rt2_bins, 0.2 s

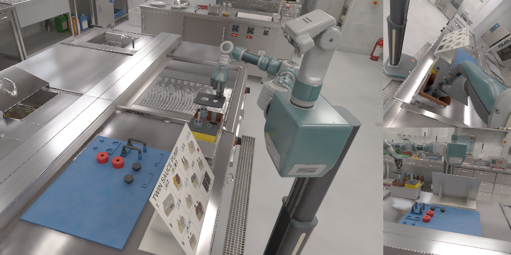R 164 -538 250, 3 6 -100, 38 92 7, 0, tips 15 41 123, 24 53 125, 6 54 125, -10 43 56, -22 42 51. Base. Camera 475 683 892, -12 -82 -57, -99 10 8

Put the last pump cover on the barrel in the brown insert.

0 127 130 124 121 127 128 255 128 128 128 128 128 128 128 128 128 128 128 128 128 128 128 128 128 128
